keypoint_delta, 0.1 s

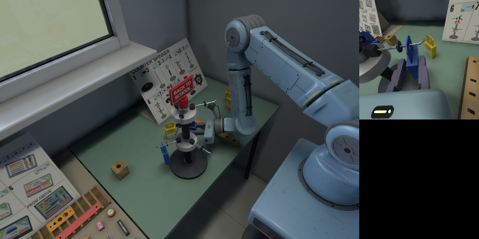R 9 617 603, -96 18 21, 21 0 98, 27. Base. Camera 738, -6 69 72, 100 8 0

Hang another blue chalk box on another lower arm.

R500501500498499495500499504 B500500500
